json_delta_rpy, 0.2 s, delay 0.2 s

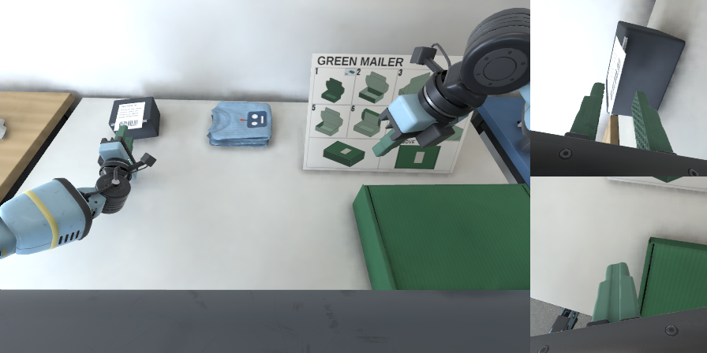R 462 -210 1024, 16 25 -95, 35 -92 -18, 0. L 663 388 855, 98 18 -9, -9 -1 -100, 30. Base. Head 0 54. Camera 146 0 1377, 58 0 -81, 0 -100 0

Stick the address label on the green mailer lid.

{"left": {"position": {"x": 7.5, "y": 1.4, "z": -0.1}, "grip": 0.21}}
